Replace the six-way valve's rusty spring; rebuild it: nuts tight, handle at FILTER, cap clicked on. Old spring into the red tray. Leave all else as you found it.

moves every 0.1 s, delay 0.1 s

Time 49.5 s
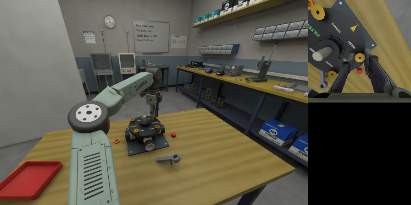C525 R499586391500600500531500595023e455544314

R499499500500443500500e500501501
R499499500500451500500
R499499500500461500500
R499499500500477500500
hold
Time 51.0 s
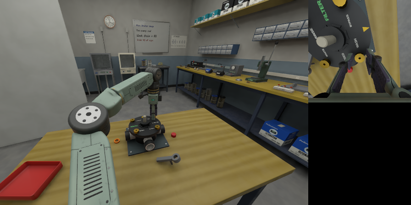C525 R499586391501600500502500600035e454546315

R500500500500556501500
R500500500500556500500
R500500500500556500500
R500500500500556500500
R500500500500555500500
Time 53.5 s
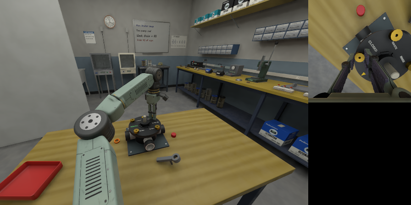C525 R499586391500600500472500404024e454554318

R500500500500444500500
R500500500500445500500
R500500500500444500500
R500500500500444500500
R499500500500445500500
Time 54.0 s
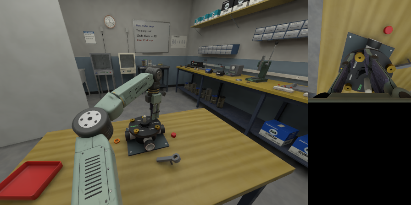C525 R499586391500600500565500424024e454551317

R499500500500445500500
R499500500500445500500
R500500500500444500500
R500500500500445500500
R499500500500445500500
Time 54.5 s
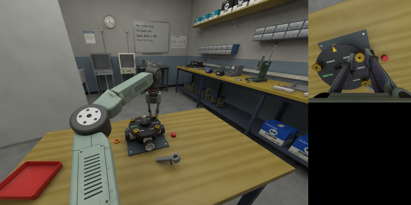C525 R499586391500600500599500511024e454547316

R499500500500445500500
R499499500500445500500
R500499500500445500500e501497499
R500499500500444501500e501501501
R500499500499445500500
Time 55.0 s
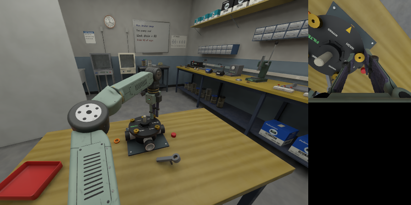C525 R499586391501600500546499589024e455544314

R500499500500444500500
R500499500500445500500
R500498499500453500500
R500498500500463500500
R500499500500478500500
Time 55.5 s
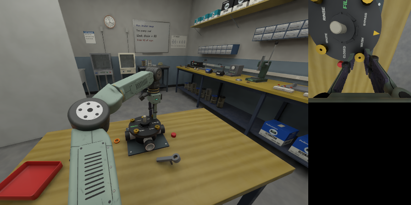C525 R499585391500600500461500592024e456541313

hold
hold
hold
R500494500
R501488500500503500500
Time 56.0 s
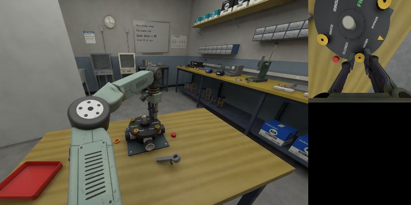C525 R499585391500600500439500579024e457540313

R510484502500518500500
R520485504500535500500
R528490506500547501500
R530495506500552501500
R530501506500554500500
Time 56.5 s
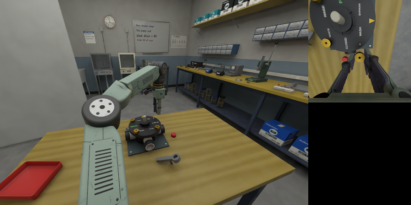C525 R507578393500600500485500599024e463540316

R528507506500554500500
R524515505500554500500
R521521504500556500500
R515525503501554499500
R511528503501554499500
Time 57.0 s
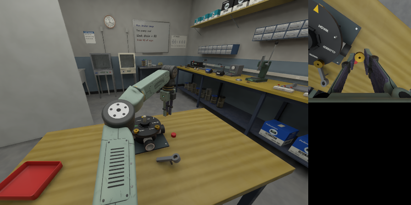C525 R520585395500600500573501568024e473546322

R508529502500554500500
R506531501500555500500
R504531500500555500500
R502529500500552500500
R501527500500544500500
